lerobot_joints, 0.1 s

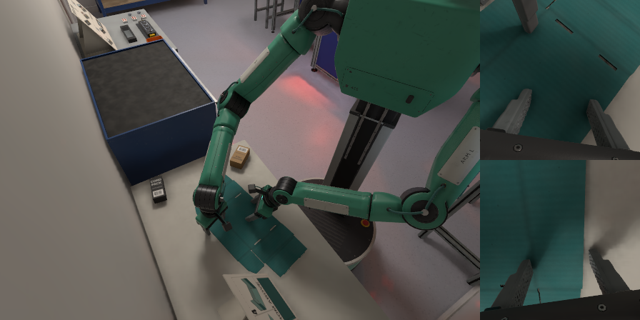R joints 29 31 -43 72 -137 84 -60, 576 -315 15, -7 -2 -100, 99 -10 -7, 71. L joints 42 -2 -92 70 -143 43 11, 452 -233 18, 17 -51 -84, -95 -32 0, 70. Torso joints 801. Camera 898 31 927, -53 -37 -76, -56 83 -1
{"right_j1.pos": 29.4, "right_j2.pos": 31.2, "right_j3.pos": -43.1, "right_j4.pos": 72.5, "right_j5.pos": -136.8, "right_j6.pos": 84.1, "right_j7.pos": -60.5, "right_grip.pos": 64, "left_j1.pos": 41.7, "left_j2.pos": -1.8, "left_j3.pos": -92.0, "left_j4.pos": 70.2, "left_j5.pos": -142.8, "left_j6.pos": 43.4, "left_j7.pos": 11.2, "left_grip.pos": 64, "t1.pos": 800.6}

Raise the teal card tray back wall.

{"right_j1.pos": 29.6, "right_j2.pos": 31.1, "right_j3.pos": -43.1, "right_j4.pos": 72.0, "right_j5.pos": -136.7, "right_j6.pos": 84.2, "right_j7.pos": -60.7, "right_grip.pos": 65, "left_j1.pos": 41.3, "left_j2.pos": -2.5, "left_j3.pos": -92.5, "left_j4.pos": 68.4, "left_j5.pos": -142.4, "left_j6.pos": 43.0, "left_j7.pos": 10.6, "left_grip.pos": 64, "t1.pos": 799.2}
